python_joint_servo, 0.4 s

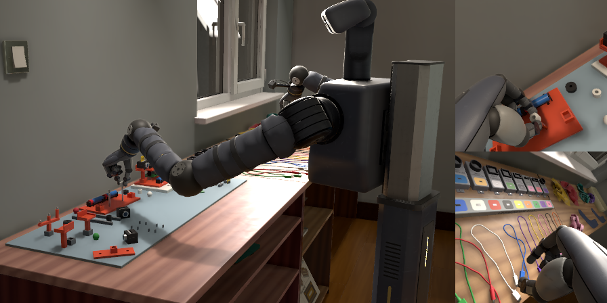R joints 64 66 -45 93 47 -92 49, 572 -498 211, -4 -8 -100, 81 -59 1, 13, tips 15 27 124, 15 66 126, 7 44 74, -10 40 66, -22 39 60. L joints 56 23 -37 67 30 -68 38, 740 215 80, 8 -18 -98, -98 -20 -4, 1, tips 15 -36 124, 16 -59 125, 7 -45 63, -10 -43 56, -22 -41 51. Torso joints 608. Base. Camera -587 1343 551, 61 -77 -21, -78 -62 2
right.servo_j([1.121, 1.150, -0.792, 1.624, 0.814, -1.600, 0.849])
right.gripper.move(0.013)
right.move_thumb(0.015, 0.027, 0.124)
right.move_index(0.015, 0.066, 0.126)
right.move_middle(0.007, 0.044, 0.074)
right.move_ring(-0.010, 0.040, 0.066)
right.move_little(-0.022, 0.039, 0.060)
left.servo_j([0.976, 0.396, -0.640, 1.164, 0.531, -1.193, 0.655])
left.gripper.move(0.001)
left.move_thumb(0.015, -0.036, 0.124)
left.move_index(0.016, -0.059, 0.125)
left.move_middle(0.007, -0.045, 0.063)
left.move_ring(-0.010, -0.043, 0.056)
left.move_little(-0.022, -0.041, 0.051)
torso.move(0.608)
base.move(0.000, 0.000, 0.000)

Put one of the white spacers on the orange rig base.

right.gripper.move(0.012)
right.move_middle(0.006, 0.044, 0.074)
right.move_little(-0.021, 0.039, 0.060)
left.servo_j([0.962, 0.393, -0.640, 1.154, 0.528, -1.174, 0.654])
left.gripper.move(0.000)
left.move_thumb(0.017, -0.051, 0.118)
left.move_index(0.019, -0.043, 0.119)
left.move_ring(-0.010, -0.044, 0.055)
left.move_little(-0.021, -0.041, 0.051)
base.move(0.000, 0.000, -0.001)
